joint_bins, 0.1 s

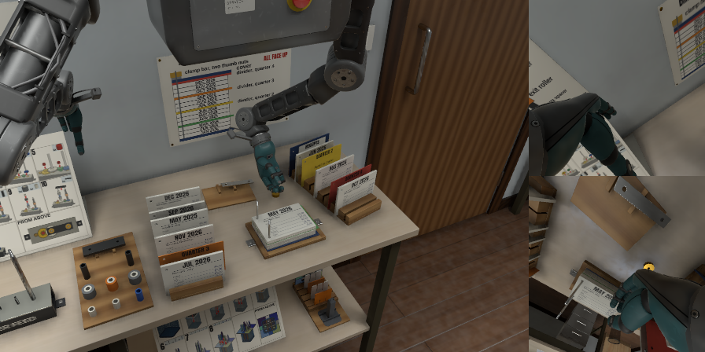R joints 11 15 -55 59 48 -99 36, 137 -134 102, -100 -4 -4, 5 -9 -99, 13, tips 15 33 125, 23 61 125, 6 61 125, -10 41 66. L joints -54 35 13 134 18 -45 22, 284 348 296, 0 0 -100, -100 0 0, 96, tips 15 12 123, 21 -106 124, 4 -106 125, -13 -107 122. Torso joints 681. Base. Camera -777 295 915, 73 -31 -61, -39 -92 0

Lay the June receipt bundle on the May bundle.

124 140 125 154 127 131 138 34 128 128 128 128 128 128 128 128 128 128 128 128 128 128 128 128 128 128 128 255 128 128 128 128 128 128 128 128 128 128 128 128 128 128 128 128
